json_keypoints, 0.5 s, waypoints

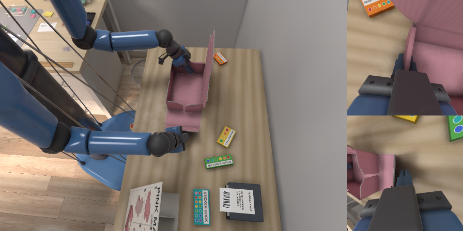R 442 -134 771, 41 42 -81, 12 -91 -41, 1. L 482 224 767, 52 -6 -85, -13 -99 0, 14. Base. Camera 430 -447 1591, -4 45 -89, 100 -1 -5
{"right": {"points": [392.3, -183.8, 868.5, 440.3, -123.9, 775.6, 442.9, -143.3, 766.9]}, "left": {"points": [419.5, 231.2, 869.0, 480.1, 207.0, 766.9, 484.3, 240.4, 767.0]}, "base": [0.0, 0.0, 0.000]}

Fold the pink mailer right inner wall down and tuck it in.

{"right": {"points": [396.9, -143.8, 881.2, 446.6, -76.8, 793.1, 449.8, -109.4, 777.6]}, "left": {"points": [417.9, 229.7, 858.3, 480.7, 206.9, 757.5, 484.4, 236.5, 757.5]}, "base": [-0.1, -0.1, 0.000]}
